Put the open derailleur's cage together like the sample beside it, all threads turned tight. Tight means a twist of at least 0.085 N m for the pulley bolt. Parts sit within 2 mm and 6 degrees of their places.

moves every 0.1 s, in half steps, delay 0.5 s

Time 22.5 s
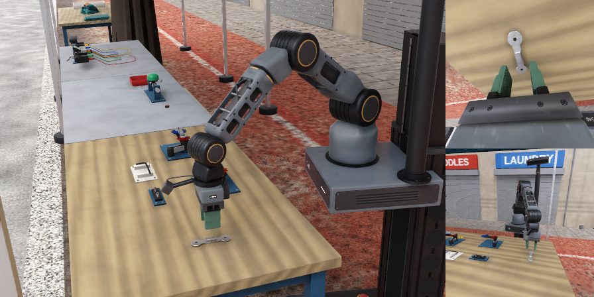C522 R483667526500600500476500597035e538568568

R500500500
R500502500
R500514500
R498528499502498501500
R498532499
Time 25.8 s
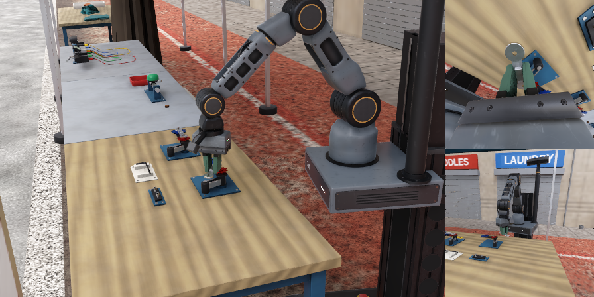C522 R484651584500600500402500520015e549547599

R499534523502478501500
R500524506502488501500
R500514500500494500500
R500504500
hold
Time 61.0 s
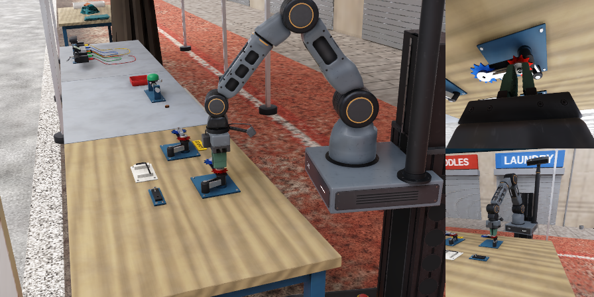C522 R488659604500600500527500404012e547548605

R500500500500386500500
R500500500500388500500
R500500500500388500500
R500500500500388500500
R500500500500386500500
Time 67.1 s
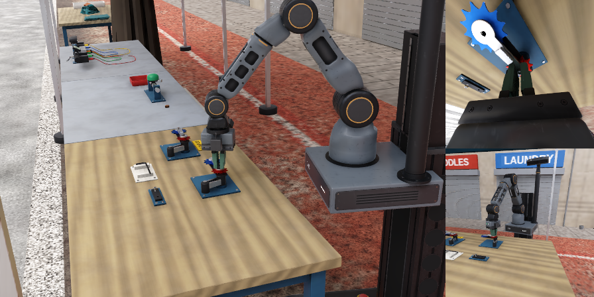C522 R488660605500600500598500478008e546549606

R500500500500516500500
R500500500500524500500
R500500500500534500500
R500500500500530500500
R500500500500490500500
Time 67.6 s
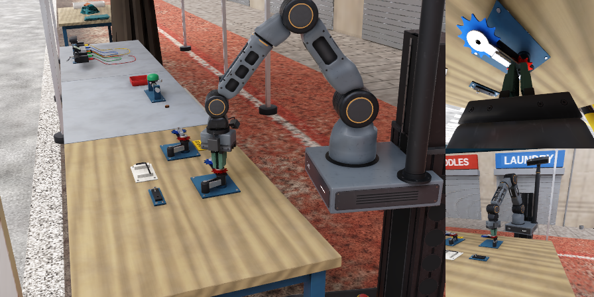C522 R488660605500600500593500464007e546549605

hold
hold
hold
hold
R500500500500514500500
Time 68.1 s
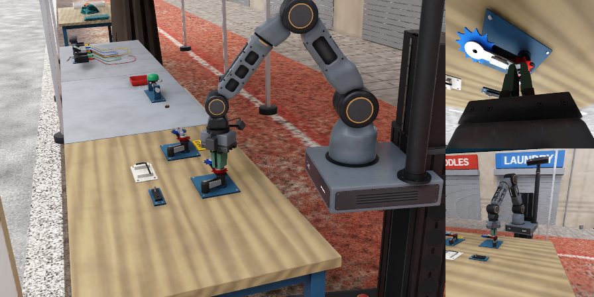C522 R488660605500600500587500450007e546549605

R500500500500526500500
R500500500500532500500
R500500500500530500500
hold
R500500500500508500500
hold
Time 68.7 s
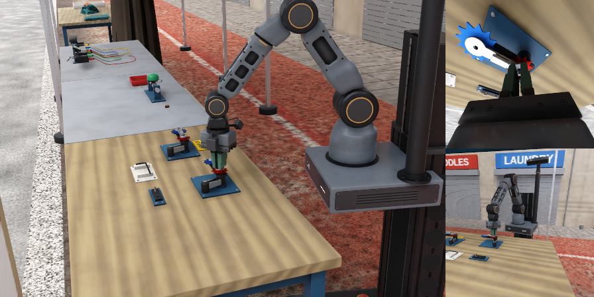C522 R488660605500600500586500449007e546549605

hold
R500500500500500500510
R500500500500500500505
hold
hold
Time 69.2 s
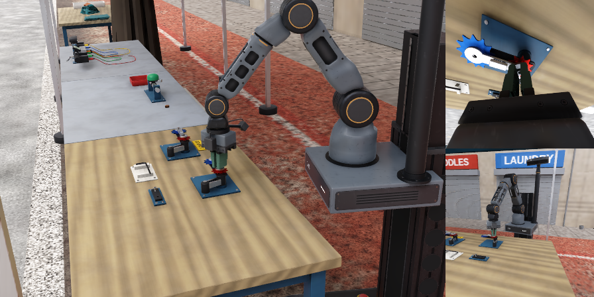C522 R488660605500600500577500436007e546549605

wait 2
R500498500500498500500
R500482500500486500500
R496464499500468500500
R478460495499444502500
R456468492500422500511
R433484486500410500500
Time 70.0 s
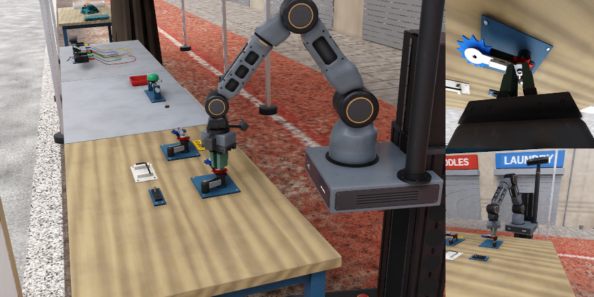C522 R488660605500600500577500436012e546549605

R419494484500406500500
R413500482500404500500
R413502482502404501500
R413502482501404503500
R413500482499404502500
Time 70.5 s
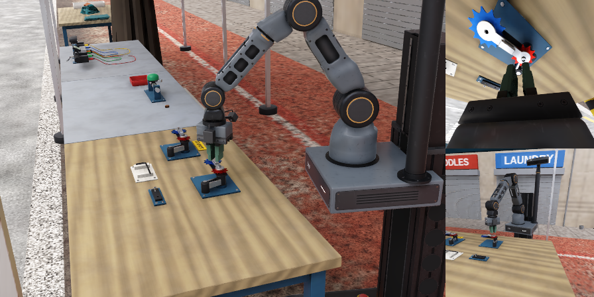C522 R482652603500600500597500477012e546549605

R415500483500404500500
R418506481500404500500
R429516485499404502500
R442528490499406502500
R460540493499414502500
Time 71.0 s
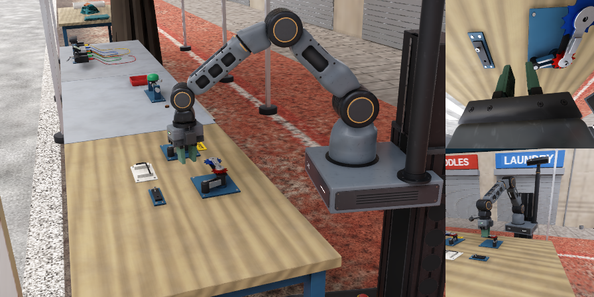C522 R460652598500600500581500559023e531561603

R477546494502424501500
R489540496502444501500
R496528499499462502500
R500518500499478502500
R499510502500490500500
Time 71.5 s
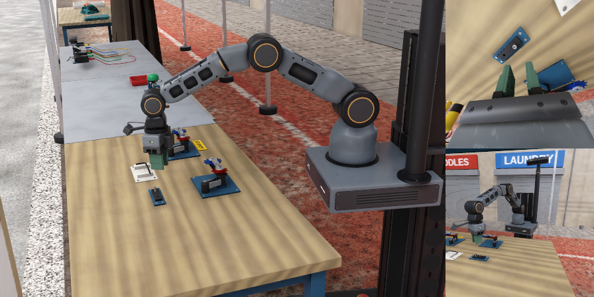C522 R441656594500600500509500600023e519578601

R500504500500496500500
hold
hold
R500514500
R500528500
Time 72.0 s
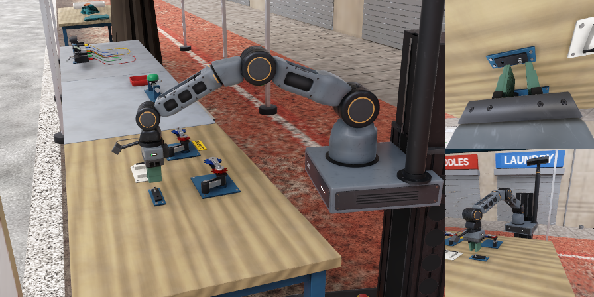C522 R439665594500600500470500595023e517582600

R500534500
R500526500
R500516500
hold
hold
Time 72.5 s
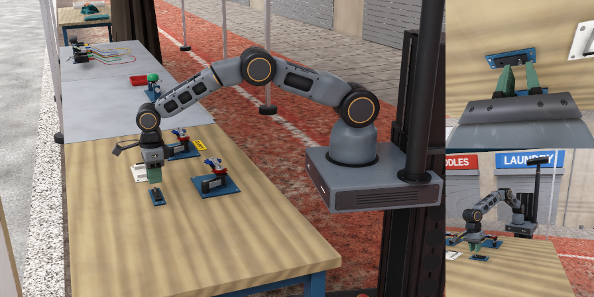C522 R439667594500600500469500595023e516584600

R500500500500500500476
hold
hold
hold
hold
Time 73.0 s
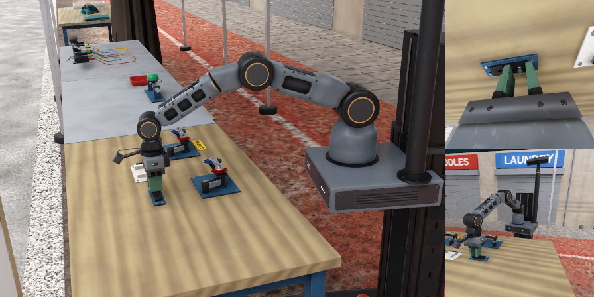C522 R439671594500600500469500595023e516586600

hold
hold
hold
R500480500500496500500
R500458500500488500500
R500434500500462500500
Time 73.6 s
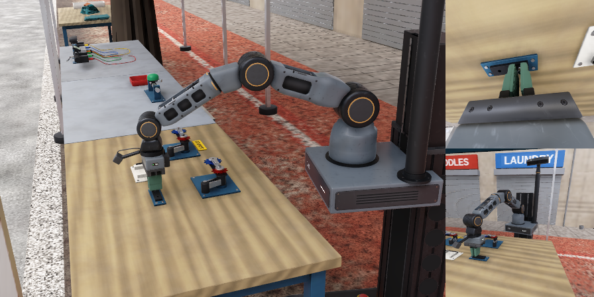C522 R439671594500600500469500595007e516586600

R501422503500436500500
R512418508500418500500
R526426517500408500500
R547450530502402501500
R567474545503402499500
R582490552501402498500
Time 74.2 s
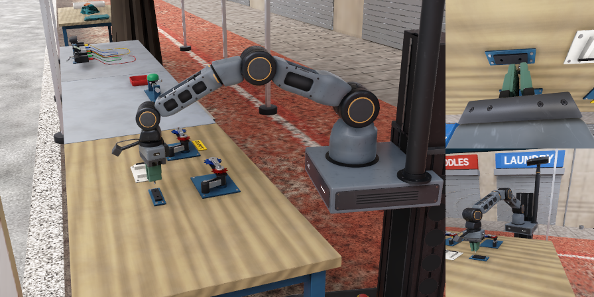C522 R439657594500600500440500580007e518580600

R587496556500402500500
R591500557500402500500
R590500559503402499500
R588500558503402499500
R585502555500404500500
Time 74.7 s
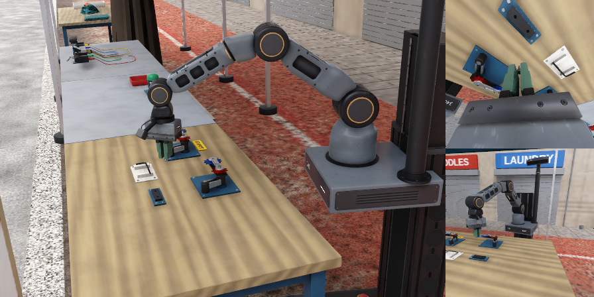C522 R455648604500600500400500506007e529563605

R570514544500412500500
R549528531501422498500
R526534517503440499500
R510528508500460500500
R502518501500478500500
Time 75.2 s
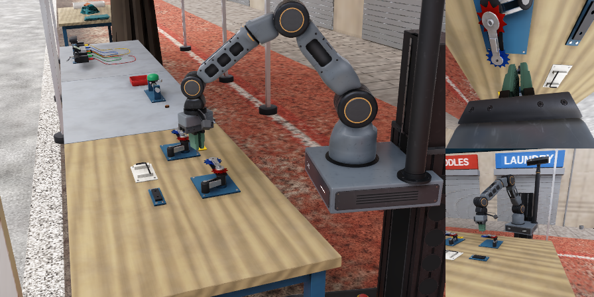C522 R478649619499600499431499428007e545550611

R500512500500490500500
R500506500500496500500
hold
hold
hold
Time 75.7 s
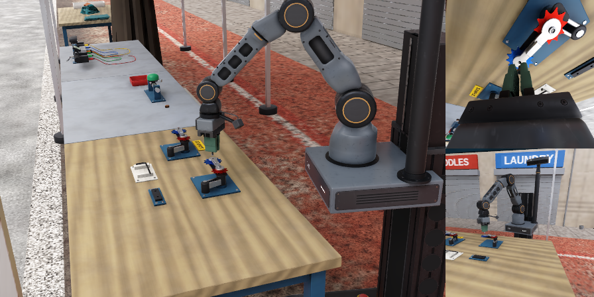C522 R483655622500600500464500407007e546549613

R500504500
R500508500
R499508497
R499508497
R500508500
R500512500
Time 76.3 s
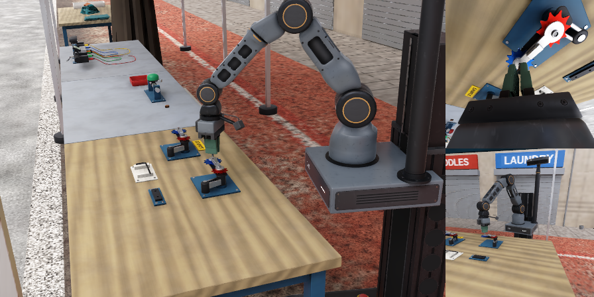C522 R483656622500600500466500406007e545550613

R500518500
R500500500
hold
hold
hold
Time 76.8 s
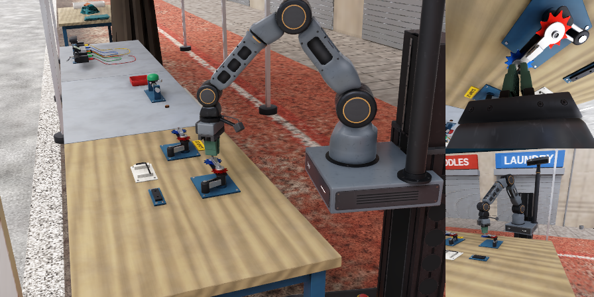C522 R482657622500600500466500406007e544550613

hold
hold
hold
hold
R500498500
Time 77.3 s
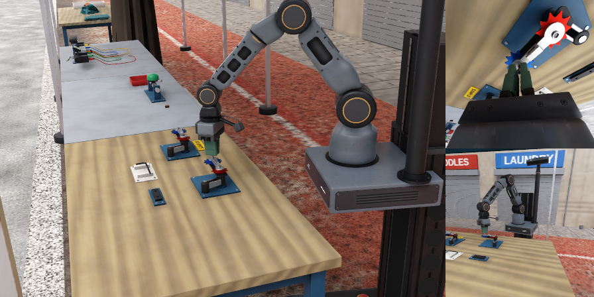C522 R482657622500600500466500406007e544550613

R501498503
R501500503
R501504503
R500506500
R500508500
R500510500
R500512500
R500510500
hold
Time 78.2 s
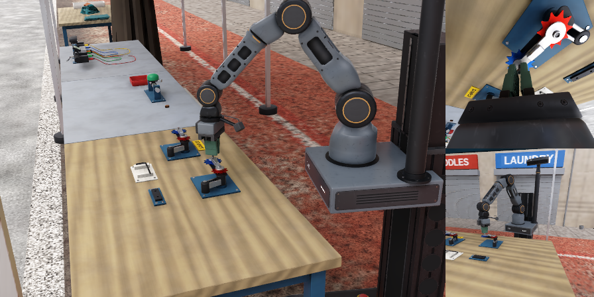C522 R483657623500600500466500406007e544550613

hold
R499502502500512500500
R499500502500530500500
R499500502500562500500
R499500502500594500500
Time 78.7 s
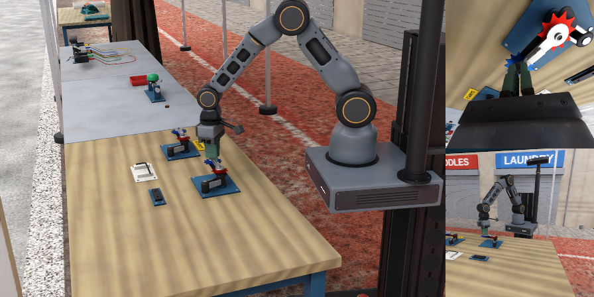C522 R483659622500600500466500406007e543551613

R499500502500610500500
R499500502500614500500
R499500502500614500500
R499500502500614500500
R499500502500614500500
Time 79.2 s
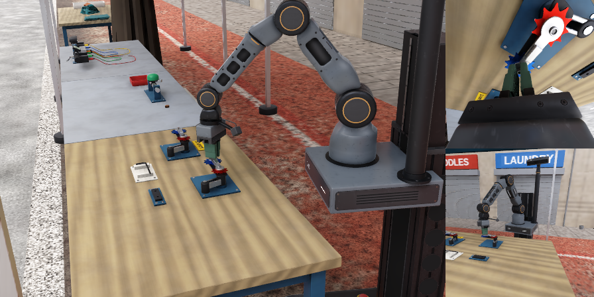C522 R483659622500600500439500421007e543551613

R499500502500616500500
R499500502500616500500
R499500502500610500500
R499500502500584500500
R499500502499556502500
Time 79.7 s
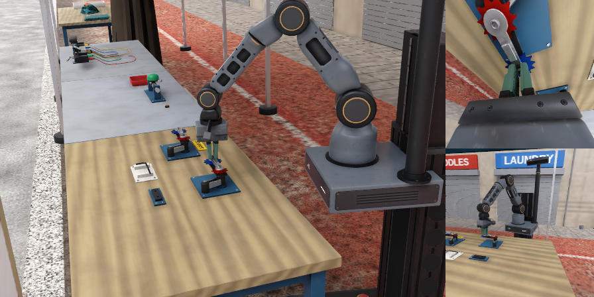C522 R483659622500600500400500509007e543551613

R499500502499542502500
R499500502500538500500
R499500502500538500500
R499500502500544500500
R499500502500568500500
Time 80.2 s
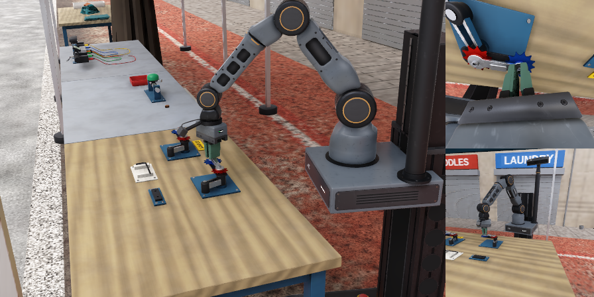C522 R483659622500600500444500583007e543551613

R499500502500596500500
R499500502500610500500
R499500502500614500500
R499500502500614500500
R499500502500610500500
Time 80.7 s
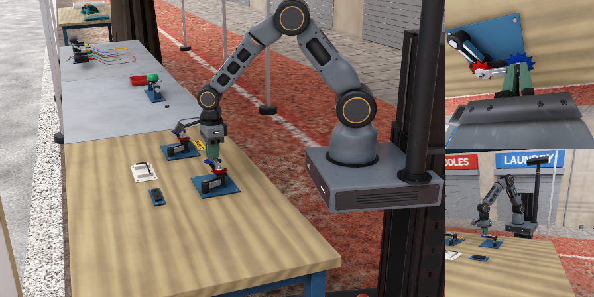C522 R483659622500600500479500598007e543551613

R499500502500584500500
R499500502499558502500
R499500502499542502500
R499500502500538500500
R499500502500538500500
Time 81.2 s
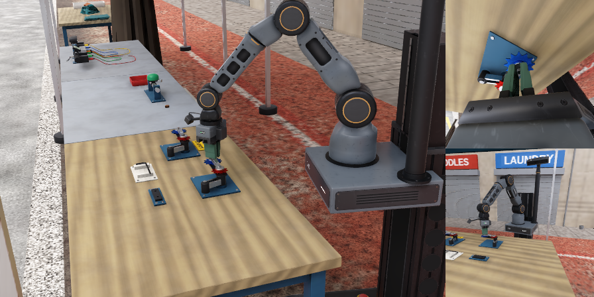C522 R483659622500600500569500573007e543551613

R499500502500544500500
R499500502500568500500
R499500502500594500500
R499500502500610500500
R499500502500614500500
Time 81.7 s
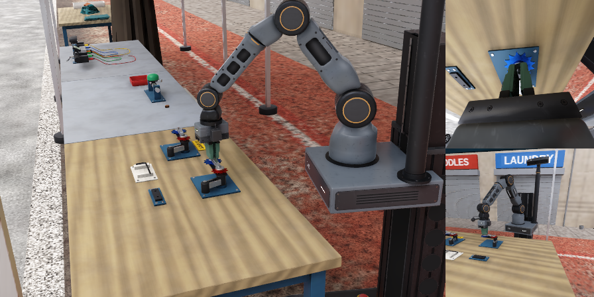C522 R483659622500600500595500533007e543551613

R499500502500614500500
R499500502500614500500
R499500502500614500500
R499500502500608500500
R499500502500580500500
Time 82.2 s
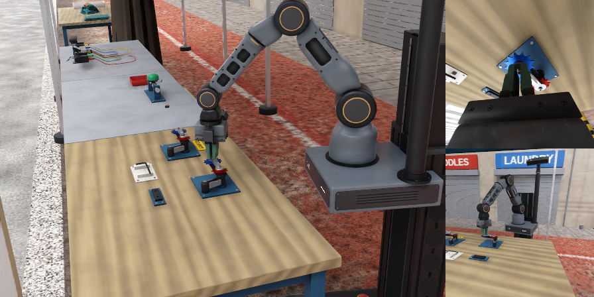C522 R483659622500600500592500460007e543551613

R499500502500550500510
R499500502500522500505
hold
hold
hold
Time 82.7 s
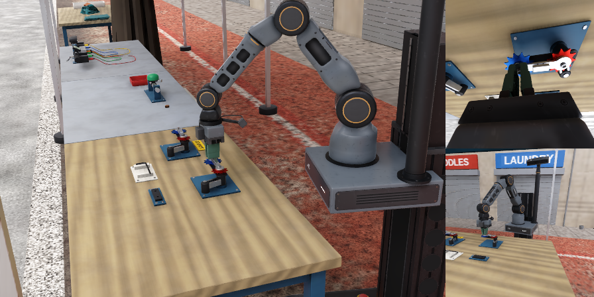C522 R483660622500600500518500402007e543551613

R501498498500488500500
R501494498500470500500
R501494498500436500500
R500498500500406500500
R500500500500390500500
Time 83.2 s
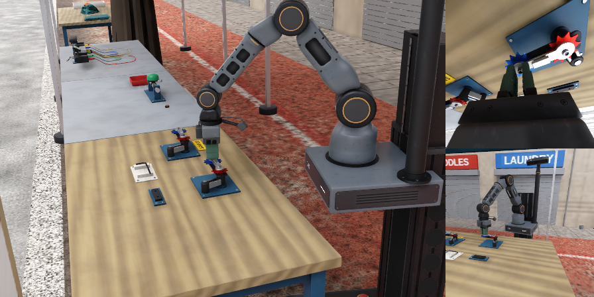C522 R482660623500600500503500400012e543551613

R500500500500386500500
R500500500499384502500
R500500500499384502500
R500500500500386500500
R500500500502386501500
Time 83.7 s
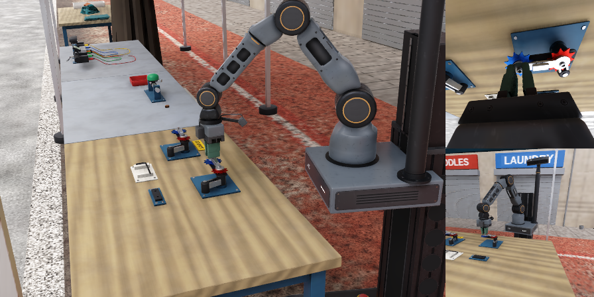C522 R482659622500600500552500415012e543551613

R500500500502386501500
R500500500500386500500
R500500500500386500500
R500500500500386500500
R500500500500386500500
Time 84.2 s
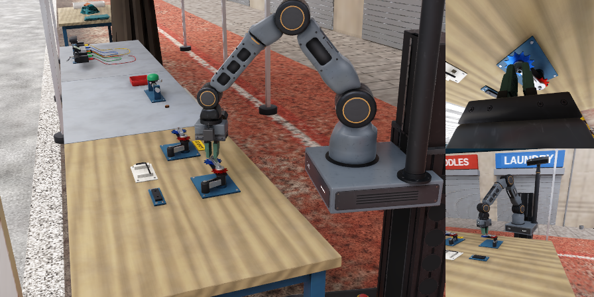C522 R482659622500600500600500501012e543551613

R498500499500384500500
R500502500502386501500
R500500500502386501500
R500500500500386500500
R500500500500386500500
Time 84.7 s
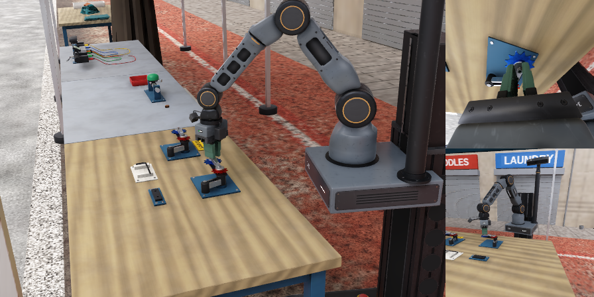C522 R483659622500600500551500586012e543551613

R500502500500386500500
R500500500502384501500
R500500500502384501500
R500500500500386500500
R500500500500386500500
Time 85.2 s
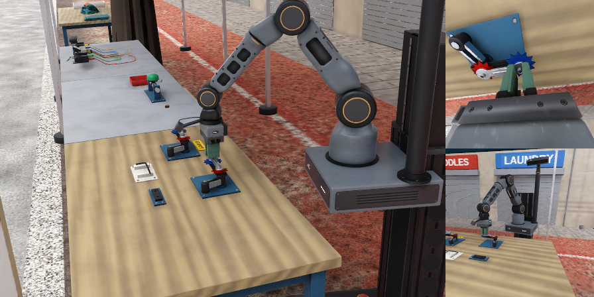C522 R482659622500600500452500588012e543551613

R499500502500390500500
R500502500502418501500
R500504500500454500487
R500504500500480500500
R500500500500492500500
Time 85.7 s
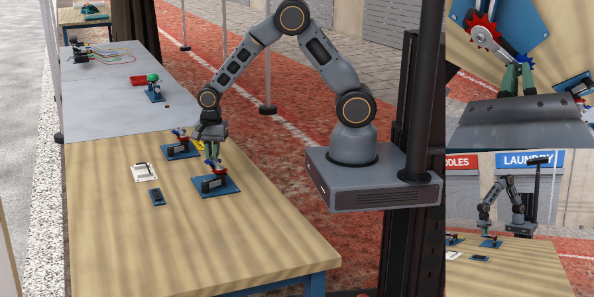C522 R482659622500600500400500505012e543551613

hold
hold
hold
hold
hold
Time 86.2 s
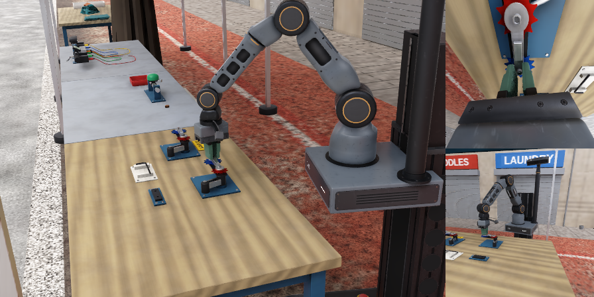C522 R482660622500600500411500454009e543551613

R500500500500512500500
R500500500500530500500
R500500500500564500500
R500500500500596500500
R500500500500612500500
R501500498500614500500
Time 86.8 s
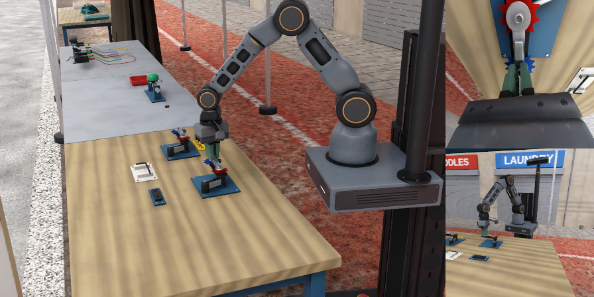C522 R483660622500600500410500456007e543551613

R499500497500614500500
R498500499500614500500
R498500499499614502500
R498500499499614502500
R498500499499616502500
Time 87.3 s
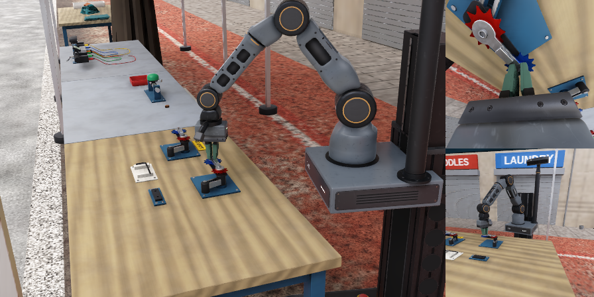C522 R483660622500600500406500535007e543551613

R498500499500614500500
R498500499498614499500
R498500499499614502500
R498500499499614502500
R498500499500614500500
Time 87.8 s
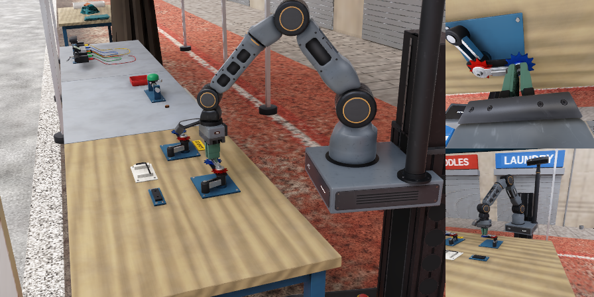C522 R483660622500600500482500598007e543551613

R498500499500614500500
R500500500499614502500
R500500500499616502500
R500500500500616500500
R500500500498614499500
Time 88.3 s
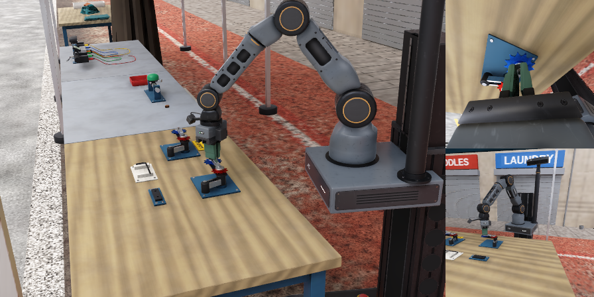C522 R483660622500600500575499567007e543551613

R500500500499614502500
R500500500500614500500
R500500500500616500500
R500500500500616500500
R500500500500610500500
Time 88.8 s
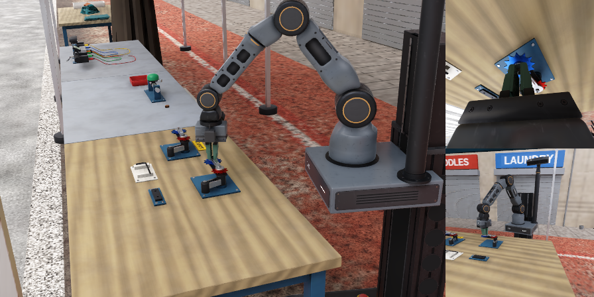C522 R483660622500600500595500470007e543551613

R500500500500580500500
R500500500500548500510
R500500500500522500505
hold
hold
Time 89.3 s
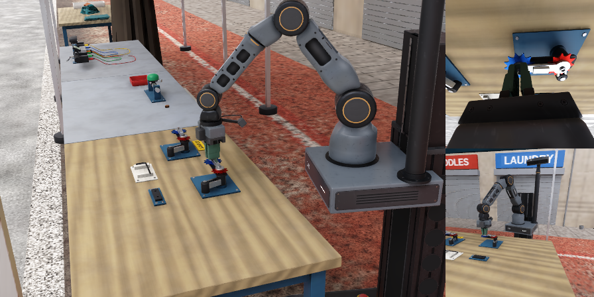C522 R482660622500600500517500401007e543551613

hold
hold
R500498500500498500500
R500494500500488500500
R500492500500470500500
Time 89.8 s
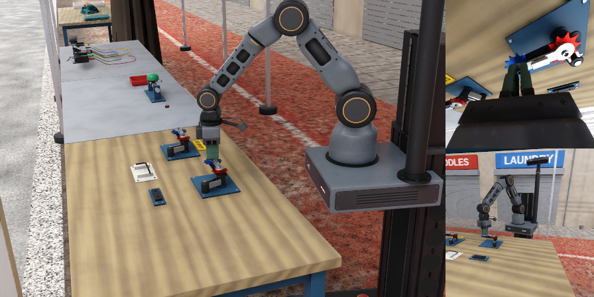C522 R482660622500600500502500400012e543551613

R500494500500436500500
R500498500500406500500
R500500500500390500500
R500500500500386500500
R500500500500384500500
R500500500500384500500
